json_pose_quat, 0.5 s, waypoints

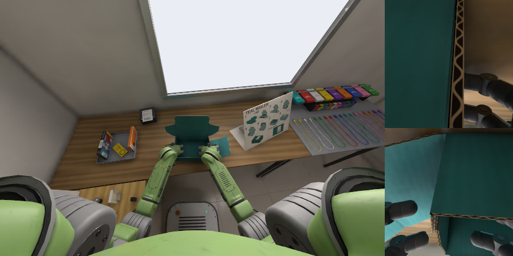R 484 -118 50, 60 -8 -80, 1 100 -10, 53, tips 19 -38 132, 18 31 131, -18 31 131, -18 -30 131. L 512 102 18, 59 -6 -80, 2 100 -6, 12, tips 18 14 131, 18 -14 130, -18 -14 131, -18 14 131. Base. Camera 103 -2 835, 57 -1 -82, -2 -100 0
{"right": {"position": [0.484, -0.118, 0.050], "rotation": [0.314, -0.009, 0.948, -0.047], "gripper": 0.053, "thumb": [0.019, -0.038, 0.132], "index": [0.018, 0.031, 0.131], "middle": [-0.018, 0.031, 0.131], "ring": [-0.018, -0.030, 0.131]}, "left": {"position": [0.512, 0.102, 0.018], "rotation": [0.312, -0.001, 0.949, -0.030], "gripper": 0.012, "thumb": [0.018, 0.014, 0.131], "index": [0.018, -0.014, 0.130], "middle": [-0.018, -0.014, 0.131], "ring": [-0.018, 0.014, 0.131]}, "base": [0.000, 0.000, 0.000]}

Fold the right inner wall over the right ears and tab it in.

{"right": {"position": [0.482, -0.134, 0.119], "rotation": [0.168, 0.004, 0.986, 0.014], "gripper": 0.045, "thumb": [0.018, -0.031, 0.131]}, "left": {"position": [0.511, 0.103, 0.014], "rotation": [0.318, -0.002, 0.948, -0.029], "index": [0.018, -0.014, 0.131], "ring": [-0.018, 0.015, 0.131]}}
